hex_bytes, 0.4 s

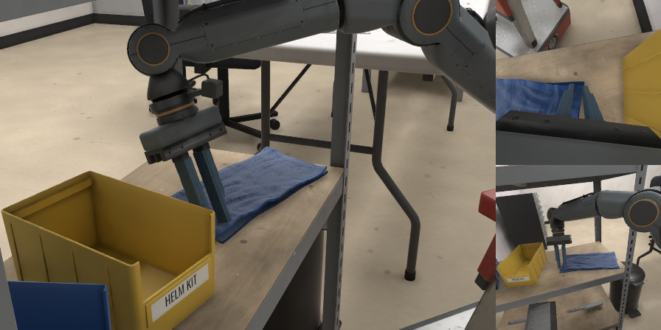R -56 444 805, 32 92 -22, -66 5 -75, 22. Camera 1039, 0 40 92, 100 1 0

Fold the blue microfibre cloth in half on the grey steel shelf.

81D88E7FA800800800D3E
